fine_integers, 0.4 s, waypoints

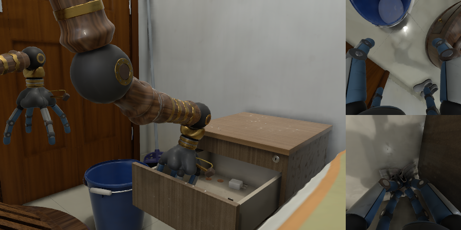R 530 -115 300, -27 17 -95, -66 68 31, 8, tips 0 -11 178, 13 1 178, 1 17 176, -14 3 177. L 336 381 452, 0 0 -100, 0 -100 0, 195, tips 0 110 179, 110 0 179, 0 -110 179, -110 0 179. Camera -53 -682 734, 71 68 -20, 69 -72 1
53013,-11469,29962,11194,-27073,-3861,795,0,-1075,17818,1343,106,17839,54,1681,17599,-1439,286,17709,33563,38066,45206,-31412,6,25,19540,0,10976,17882,10985,0,17878,-3,-10984,17878,-10983,2,17879

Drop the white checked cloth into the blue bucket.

54279,-8818,30049,11512,-27581,-6128,0,0,1640,15845,-2506,2,14864,15,-1630,15130,2064,-4,15098,33569,38111,45286,-31407,1,13,19540,0,10978,17881,10985,0,17878,-3,-10985,17878,-10983,2,17879
